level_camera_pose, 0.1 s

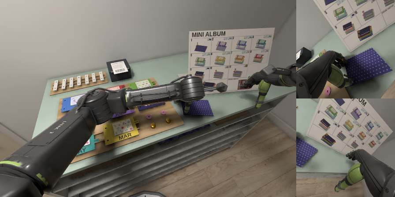R 417 369 377, 0 100 0, 8 0 100, 96, tips 15 -12 123, 21 106 124, 4 106 125, -13 107 122, -28 104 102. L 166 445 394, 14 99 2, 4 2 -100, 51, tips 15 -11 125, 21 -80 125, 4 -74 124, -12 -72 121, -28 -74 109. Base. Head 6 46. Camera 1271, 0 72 70, 100 0 0
R604592344500600500508500600096t500500500i500500500m500500500r500500500l500500500 L542611349514599502504502400051t500500500i500500500m500500500r500500500l500500500 B500500500 E500500

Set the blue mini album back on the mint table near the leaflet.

L542612349514599502504502400036t502487499i500512498m500500501l500499500
